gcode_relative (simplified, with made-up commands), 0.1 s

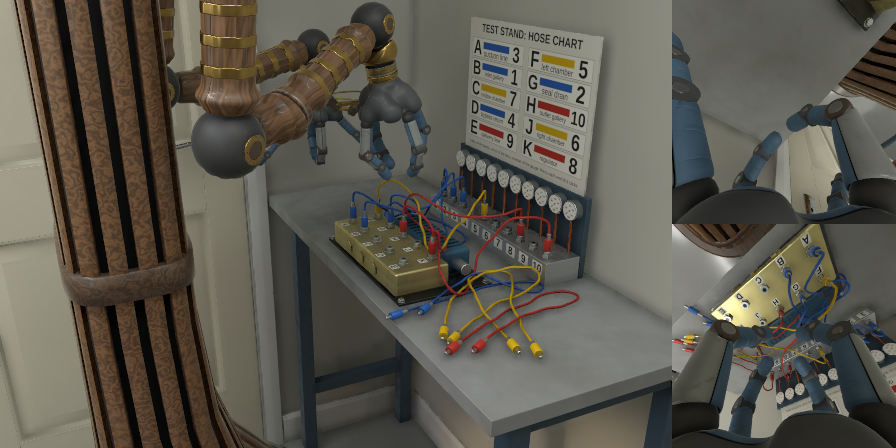R 436 -9 1059, 21 0 -98, 96 16 21, 52, tips 0 -36 179, 36 0 179, 0 36 179, -36 0 179. L 402 366 968, 0 0 -100, -19 -98 0, 17, tips 0 18 163, 146 0 157, 0 -18 163, -143 0 160. Camera -202 -1204 1485, 35 86 -38, 92 -39 -3

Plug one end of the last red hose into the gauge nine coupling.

T2 G91 G1 X0.0 Y0.0 Z0.0 A0.0 B0.0 C0.0 S69.1
T2 M100 (thumb) 0.0 24.2 10.0
T2 M100 (index) -11.0 0.0 8.0
T2 M100 (middle) 0.0 -28.1 11.1
T2 M100 (ring) 12.0 0.0 8.0
